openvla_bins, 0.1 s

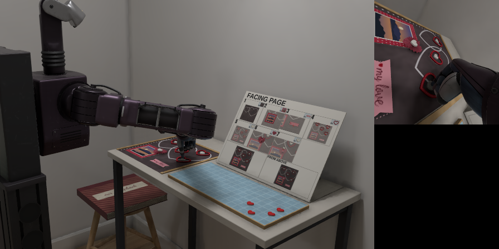R -16 122 1560, -1 96 29, 16 -29 94, 0, tips 18 37 68, 15 40 104, 5 36 63, -9 34 55, -19 33 50. Base. Camera 564, 1 -96 -27

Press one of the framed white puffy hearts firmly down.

126 126 132 128 128 128 0 128 128 128 128 128 128 128 128 128 128 128 128 128 128 128 128 128 128
